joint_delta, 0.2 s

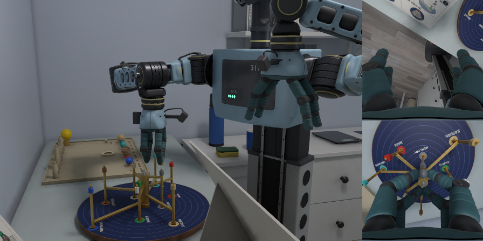R joints 84 30 -81 105 86 -97 34, 435 -69 159, 0 0 -100, 77 64 -1, 10, tips 19 -11 130, 19 14 131, -19 6 130, -19 -5 130. L joints 114 69 -85 120 -68 109 -35, 371 263 307, 0 0 -100, 0 -100 0, 112, tips 19 66 131, 19 -66 131, -19 -66 131, -19 66 131. Torso joints 720. Base. Camera 1007 615 448, -69 -70 -21, -71 70 0

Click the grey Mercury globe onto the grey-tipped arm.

R494501495500493506499490t500509496i500483493m500486493r500514493 B500500500
